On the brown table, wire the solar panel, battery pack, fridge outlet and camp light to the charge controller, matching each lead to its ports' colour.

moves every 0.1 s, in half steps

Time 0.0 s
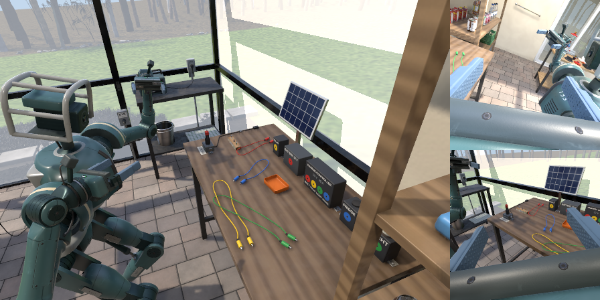C531 R420600402544508589589482458110e380659317 L409588521532506405407483467110e379659572

hold
R500496500 L500496500
R500484500e500484500 L500484500e500484500
R500470500e500470500 L500470500e500470500
R500456500e500456498 L500456500e500456502
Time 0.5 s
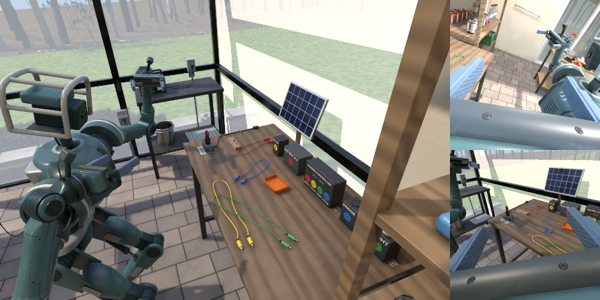C531 R420595402544508589589482458110e380655316 L409584521532506405407483467110e379655572

R500450500e498446496 L500450500e498450504
R500452500e500450498 L500452500e500452502
R500460500e500460500 L500458500e500460500
R500462500e500462500 L500462500e500462500
R500460500e500460500 L500462500e500462500
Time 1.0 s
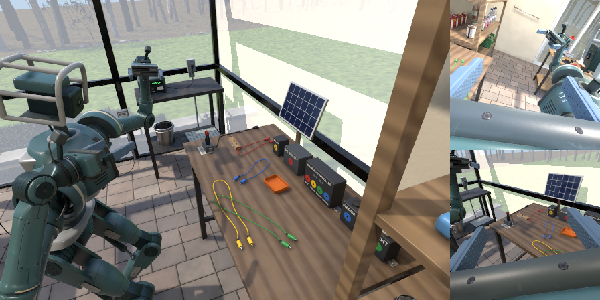C531 R420583402544508589589482458110e380643316 L409571521532506405407483467110e379643573

R500460500e500462500 L500462500e500462498
R500460500e500460502 L500458500e500458500
R500460500e500460502 L500458500e500458500
R500460500e500460502 L500460500e500460498
R500468500e502470506 L500468500e502468494
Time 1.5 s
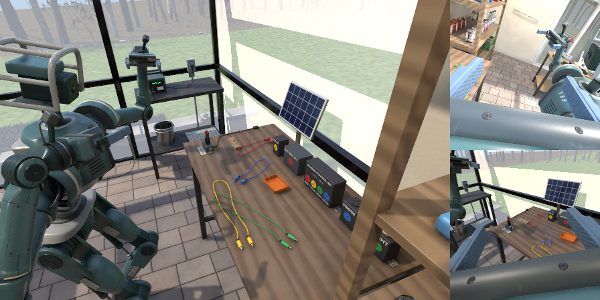C531 R420572402544508589589482457110e380632316 L409561521532506405407483467110e379632573

R500482500e502484506 L500482500e502482496
R500494500
hold
L500498500
hold
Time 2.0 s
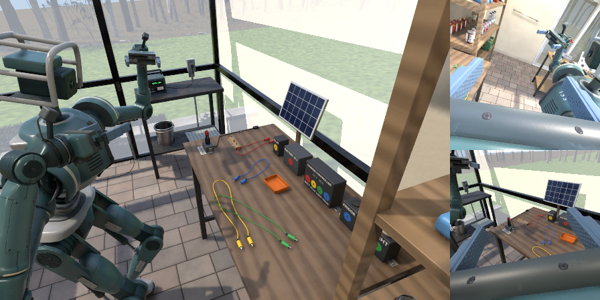C531 R420571402544508589589482458110e380630317 L409559521532506405407483467110e379630572

hold
B503500499
B512501498
B525502496
B538503493
B548504491
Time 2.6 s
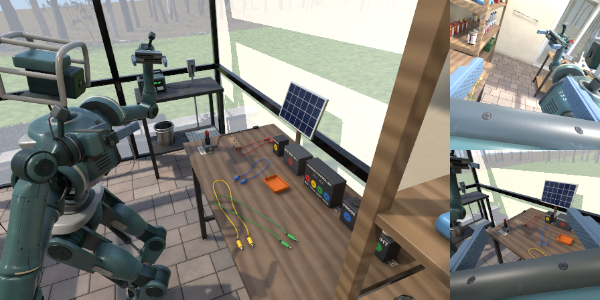C531 R429571403545508589588482456110e388630318 L419559521531506405407483468110e390630573

B556504489
B562504489
B565505488
B564505488
B560504489
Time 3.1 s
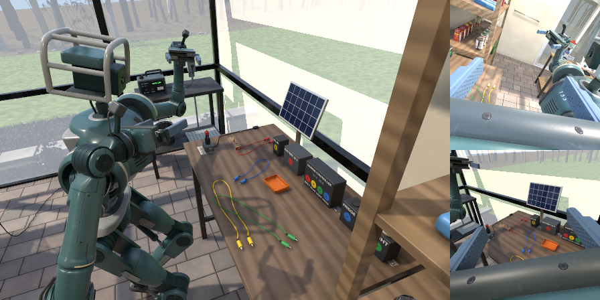C531 R460571404549508587586482453110e414630321 L455559523527506404405483473110e427630576

B554504490
B545503491
B534503493
B521502496
B509501499
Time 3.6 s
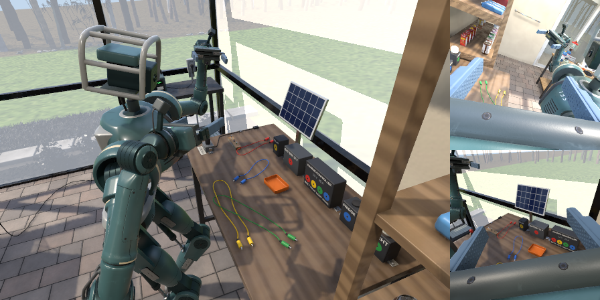C531 R480571404551508585585483450110e433630322 L479559523524506403405483475110e453630577

hold
hold
hold
hold
hold
